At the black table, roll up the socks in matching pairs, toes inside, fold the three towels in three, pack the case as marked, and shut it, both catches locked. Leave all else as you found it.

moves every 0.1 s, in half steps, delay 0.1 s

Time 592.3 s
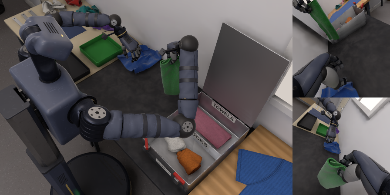C552 R526724478500600504470496595003t518543622i521562625m504560624r487556621l472558609e531723390 L473770531500600500422500562030t515476624i521431625m504430625r488430621l472428609e377715546

hold
hold
hold
hold
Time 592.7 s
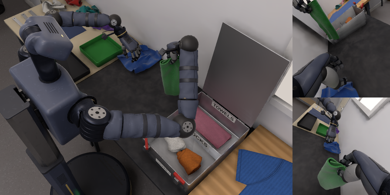C552 R526724478500600504470496595003t518543622i521562625m504560624r487556621l472558609e531723390 L473770531500600500422500562030t515476624i521431625m504430625r488430621l472428609e377715546

hold
hold
R520486478501494498500
R541472455501488496500
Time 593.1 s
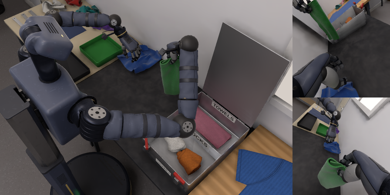C552 R526724477500600504469496595003t518543622i521562625m504560624r487556621l472559609e531723390 L473770531500600500422500562030t515476624i521431625m504430625r488430621l472428609e377715546

R552464443502486494500
R552468443502486494500
R553480442499486494500
R554492440499488494500
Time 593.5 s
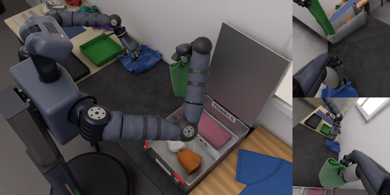C552 R537718466503600505460496591003t518543622i521562625m504560624r487556621l472559609e532720384 L473770531500600500422500562030t515476624i521431625m504430625r488430621l472428609e377715546

R555500438499488494500
R557500435499488494500
R557500435499488494500
R556502437499488494500
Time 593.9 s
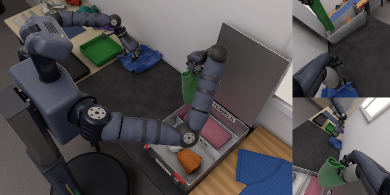C552 R549717453507600505451499587003t518543622i521562625m504560624r487556621l472559609e532718377 L473770531500600500422500562030t515476624i521431625m504430625r488430621l472428609e377715546

R554512440496490495500
R552524443495494497500
R550530445495494497500
R550532445495494497500e496488468
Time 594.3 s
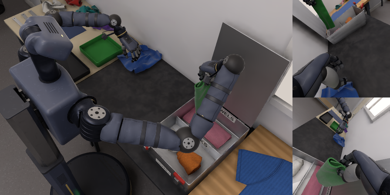C552 R561721440509599504446502584003t519543622i521562625m504560624r487556621l472559609e532717371 L473770531500600500422500562030t515476624i521431625m504430625r488430621l472428609e377715546

R550530445495496497500e495482465
R550530442495496497500e497488476
R549530444495496497500e496496485
R548530448495496497500e500492493
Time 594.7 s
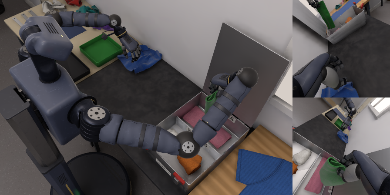C552 R572727428511599502443505582003t519543622i521562625m504559624r487556621l472558609e532714366 L473770531500600500422500562030t515476624i521431625m504430625r488430621l472428609e377715546

R542530456494496498500
R535530464
R529528469494500498500
R529528469493500500500
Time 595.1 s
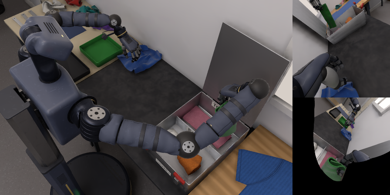C552 R581734419512599499441508581003t519543622i521562625m504559624r487556621l472558609e531714365 L473770531500600500422500562030t515476624i521431625m504430625r488430621l472428609e377715546

R529528469493498500500
R531530470494498498500
R531530470494500498500
R528528471493500500500
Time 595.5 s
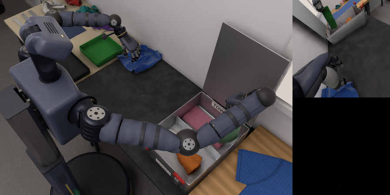C552 R588741412512599494441512580003t519543622i521562625m504559624r487556621l472558609e532713367 L473770531500600500422500562030t515476624i521431625m504430625r488430621l472428609e377715546

R516516480
hold
hold
hold
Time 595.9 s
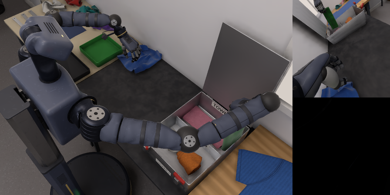C552 R591744409512599492441514579003t519543622i521562625m504559624r487556621l472558609e532712369 L473770531500600500422500562030t515476624i521431625m504430625r488430621l472428609e377715546

Rt500523489
hold
hold
Ri499483494m501493497r500499500l500499500
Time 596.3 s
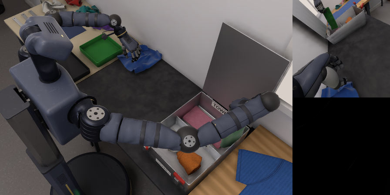C552 R591744409512599491441514579003t519543622i521562625m504559624r487556621l472558609e532712369 L473770531500600500422500562030t515476624i521431625m504430625r488430621l472428609e377715546

hold
hold
hold
hold
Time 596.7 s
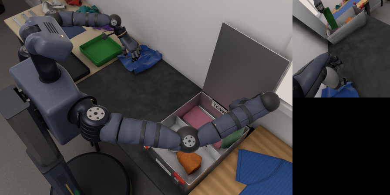C552 R591743409512599491441514579002t519543622i520562625m504559624r487555621l472558609e532712369 L473770531500600500422500562030t515476624i521431625m504430625r488430621l472428609e377715546

hold
hold
hold
hold
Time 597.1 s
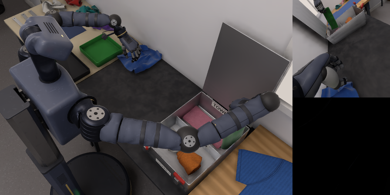C552 R591743409512599491441514579002t519543622i520562625m504559624r487555621l472558609e532712369 L473770531500600500422500562030t515476624i521431625m504430625r488430621l472428609e377715546

hold
hold
hold
hold
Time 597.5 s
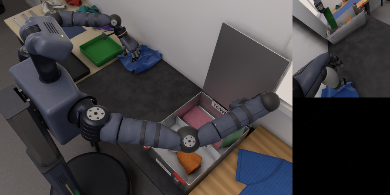C552 R591743409512599491441514579002t519543622i520562625m504559624r487555621l472558609e532712369 L473770531500600500422500562030t515476624i521431625m504430625r488430621l472428609e377715546

hold
hold
hold
hold
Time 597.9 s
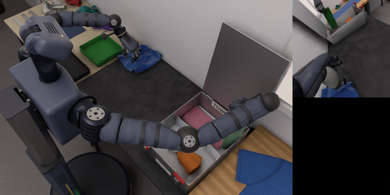C552 R591743409512599491441514579002t519543622i520562625m504559624r487555621l472558609e532712369 L473770531500600500422500562030t515476624i521431625m504430625r488430621l472428609e377715546

hold
hold
hold
hold
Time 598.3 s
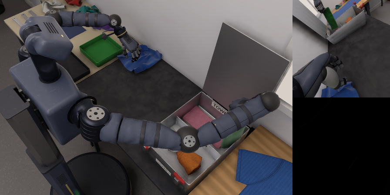C552 R591743409512599491441514579002t519543622i520562625m504559624r487555621l472558609e532712369 L473770531500600500422500562030t515476624i521431625m504430625r488430621l472428609e377715546

hold
R498510503497500500500
R498520506494500501500
R497524508494500501500
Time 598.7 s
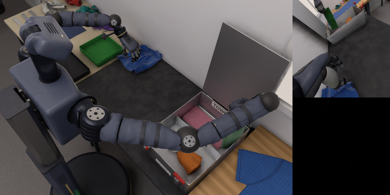C552 R590745409512599490441515579002t519543622i520562625m504559624r487555621l472558609e532712369 L473770531500600500422500562030t515476624i521431625m504430625r488430621l472428609e377715546

R496522509494502501500
R492522511494502498500
R490522515494500498500
R489522516496500499500
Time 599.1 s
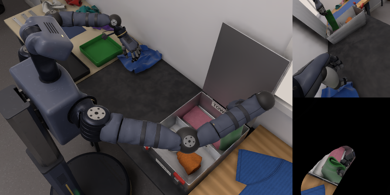C552 R589750411512598486441519579002t519543622i520562625m504559624r487555621l472558609e532715370 L473770531500600500422500562030t515476624i521431625m504430625r488430621l472428609e377715546

R488522521496500499500
R482520529494500498500
R474520541493502495500
R469520544493502495500t500523488
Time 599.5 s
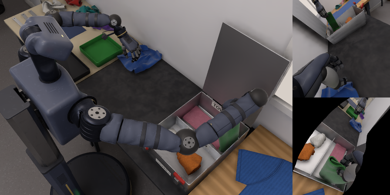C552 R586755417513597482442522578003t519543622i520562625m504559624r487555621l472558609e532718370 L473770531500600500422500562030t515476624i521431625m504430625r488430621l472428609e377715546

R469518544493502495500
R469518544493502495500
R471522545495502497500
R471530545e497514508
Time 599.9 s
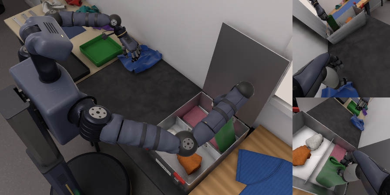C552 R579759426516596477444528578003t519543622i520562625m504559624r487555621l472558609e531722370 L473770531500600500422500562030t515476624i521431625m504430625r488430621l472428609e377715546

R471536545502502501500
R472540544
R472542544503502502500
R475544539507504505500
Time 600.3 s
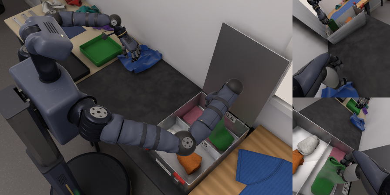C552 R573767435516596477445528579003t519543622i520562625m504559624r487555621l472558609e530726373 L473770531500600500422500562030t515476624i521431625m504430625r488430621l472428609e377715546

R480546535511504505500
R483548532513504506500
R483546527510504507500
R487528518507504505500
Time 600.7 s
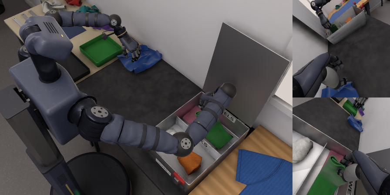C552 R569777443511598483446520582002t519543622i520562625m504559624r487555621l472558609e529732375 L473770531500600500422500562030t515476624i521431625m504430625r488430621l472428609e377715546

R494510508
R500500500
hold
hold
hold
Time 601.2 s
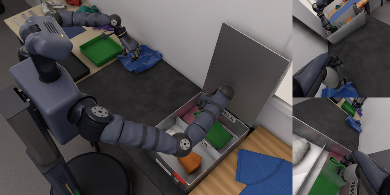C552 R568779445509598485447517583002t519543622i520562625m504559624r487555621l472558609e528734375 L473770531500600500422500562030t515476624i521431625m504430625r488430621l472428609e377715546

hold
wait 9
R497516505503500502500
R493530510507500505500
R491538513508502506500
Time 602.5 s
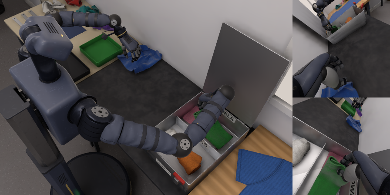C552 R567780445509599486447516583002t518543622i520562625m504559624r487555621l472558609e528734375 L473770531500600500422500562030t515476624i521431625m504430625r488430621l472428609e377715546

R493538514509502504500
R493538514508502503500
R492538511507502505500
R493536510508502506500
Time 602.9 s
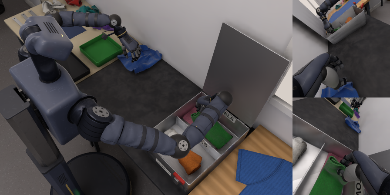C552 R566789448505600492448510585002t518543622i520562625m504559624r487555621l472558609e526739376 L473770531500600500422500562030t515476624i521431625m504430625r488430621l472428609e377715546

R497536508509502504500
R497534508509502504500
R497530505508502503500
R498518503i500482494
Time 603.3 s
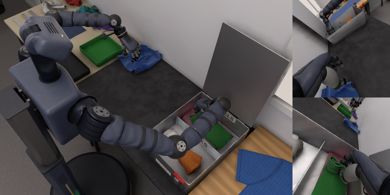C552 R565796451501600498449502586002t518544622i520562625m504559624r487555621l472558609e524743378 L473770531500600500422500562030t515476624i521431625m504430625r488430621l472428609e377715546

R499506502502500501500
hold
R500500500
hold
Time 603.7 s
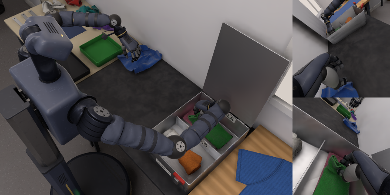C552 R564799451500600500449500586002t519543622i521562626m504559624r487555621l472558609e524744378 L473770531500600500422500562030t515476624i521431625m504430625r488430621l472428609e377715546

Rt499514493i500487495m500496498r500503501l500502500
Rt497497500i500497499m500502500r500508501l500507500
Rt496486502i500503500m500506501r500508500l501508500
Rt496484502i500504500m500507501r500508500l500508500
Rt497486502i500505500l500505500
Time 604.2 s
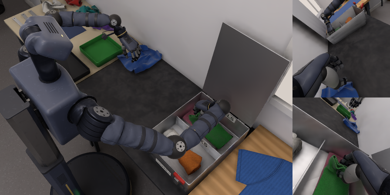C552 R564799451500600500449500586014t516535623i521564625m504564625r487563622l473565609e524744378 L473770531500600500422500562030t515476624i521431625m504430625r488430621l472428609e377715546

Rt499494501i500502500m500502500
Rt500499500
Rt500502500m500499500
hold
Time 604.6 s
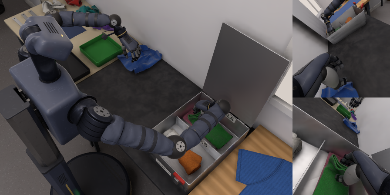C552 R564799451500600500449500586026t515526625i521567625m504567625r487567622l472568609e524744378 L473770531500600500422500562030t515476624i521431625m504430625r488430621l472428609e377715546

Rt500501500
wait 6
R498490499502500501500
R498478499
R500472500502500501500e507486490
R499474502503500502500
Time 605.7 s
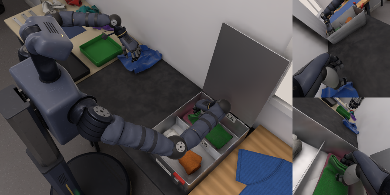C552 R564797451499600500449499586024t515527625i521567625m504566626r487567622l472568609e524743378 L473770531500600500422500562030t515476624i521431625m504430625r488430621l472428609e377715546

R500474500
R499472502503500502500
R498468499
R497464498
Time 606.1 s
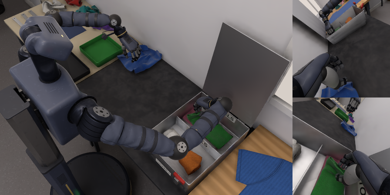C552 R564791451498600503449497586024t515527625i521567625m504566626r487567622l472568609e525741376 L473770531500600500422500562030t515476624i521431625m504430625r488430621l472428609e377715546

R497462498502500501500
R496460499
R496460499502500501500
R494458498
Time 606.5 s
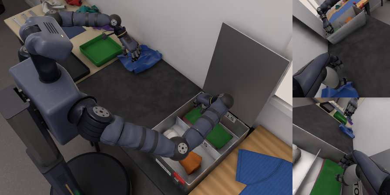C552 R563783451497600504449496586024t515527625i521567625m504566626r487567622l472568609e526739374 L473770531500600500422500562030t515476624i521431625m504430625r488430621l472428609e377715546

R489444495498504499500
R481428492495506497500
R477418491495506497500
R479422492494506498500
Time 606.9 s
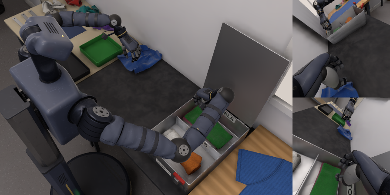C552 R561771450499600502451497587024t515527625i521567625m504566626r487567622l472568609e527736370 L473770531500600500422500562030t515476624i521431625m504430625r488430621l472428609e377715546

R487452494496504499500
R496484499
hold
hold
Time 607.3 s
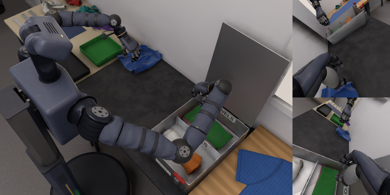C552 R558760449500600500453500588024t515527625i521567625m504566626r487567622l472568609e528732368 L472770531500600500422500562030t515476624i521431625m504430625r488430621l472428609e377715546

R477502526t500497500i500503500m500503500r500503500l500503500 L510526517500506500500t500503500i500497500m500497500r500497500l500497500
R456504552500498500500e501506523 L520554534500510500500
R449508567i500502500e502508533 L524570543499512502500
R450506568500498500500l500501500e500510534 L524568543500512500500
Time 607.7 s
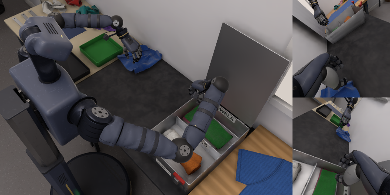C552 R553761454500600500453500588029t515525625i521569625m504568626r487569622l472571609e528733371 L475776534500600500424500565034t515478624i521428625m504428625r488428622l472426609e381718545

R448506564 L525566542500512500500
R448504561500498500500 L523560538500512500500
R448504561500496500500 L514538522
R448508564 L504514508
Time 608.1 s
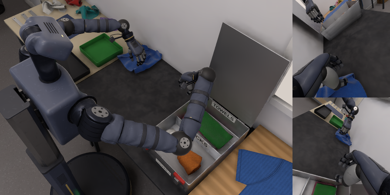C552 R543762468500600499452501587030t515524625i521569625m504569626r487570622l472572609e528735379 L480790543500600499430500572036t515478624i521428625m504427625r488427622l472425609e392726542

R449520562 L500500503
R451532561500498500500
R453540560
R455542561502498501500
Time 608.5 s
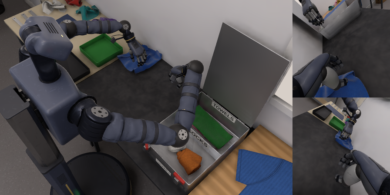C552 R532766481500600499450501587030t515524625i521569625m504569626r487570622l472572609e526738389 L480792545500600499431500572036t515478624i521428625m504427625r488427622l472425609e393727542

R455542561503498500500
R455540561501498498500
R453540560501498498500
R457536555500498500500
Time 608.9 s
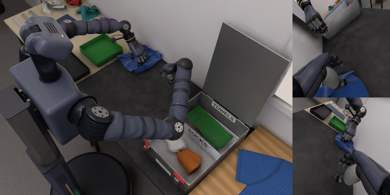C552 R522775494500600499449500586030t515524625i521569625m504569626r487570622l472572609e522743400 L480792545500600500431500572036t515478624i521428625m504427625r488427622l472425609e393727542

R473524535500498500500
hold
hold
hold
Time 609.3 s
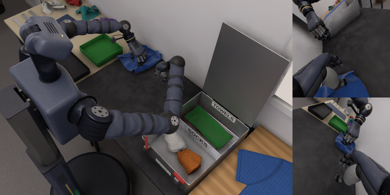C552 R516781502500600499447501585030t515524625i521569625m504569626r487570622l472572609e519745407 L480792545500600500431500572036t515478624i521428625m504427625r488427622l472425609e393727542

hold
L493504507t500504500i500496500m500496500r500496500l500496500
L487508515t500513500i500488500m500488500r500488500l500488500
L484510520t500514500i500486500m500486500r500487500l501488500
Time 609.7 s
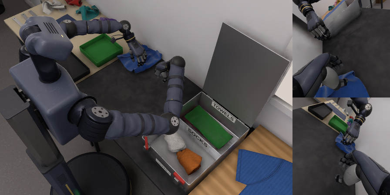C552 R516781502500600499447500585030t515524625i521569625m504569626r487570622l472572609e519745406 L480792545500600500431500572038t515479624i521427625m504426625r488426622l472424609e393727542

L485510519500502500500r500490500l501493500
L485510519
L485510519l500498499
L484510520
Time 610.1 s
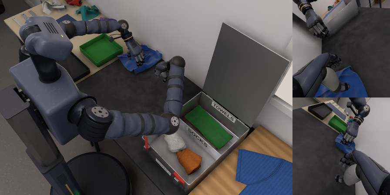C552 R516781502500600499447500585030t515524625i521569625m504569626r487570622l472572609e519745406 L477794549500600500432500573065t515493624i521413626m504413625r488413622l473412610e392728542

L485510519e496496502
L485510519
L485508519l500501501
L485508519
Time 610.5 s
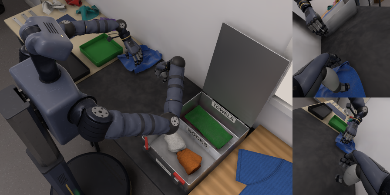C552 R516781502500600499447500585030t515524625i521569625m504569626r487570622l472572609e519745406 L473796553500600500432500573066t515493624i521413625m504413625r488412622l473410609e391728542

L484510520500502500500l500500501
L485510519
L486512517
L488520514
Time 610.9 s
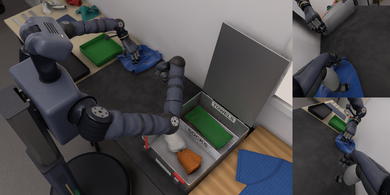C552 R516781502500600499447500585030t515524625i521569625m504569626r487570622l472572609e519745406 L470798557500600499432500573066t515493624i521413625m504413625r488412622l473412609e390729542

L490530510
L493534507
L494532505
L498526503
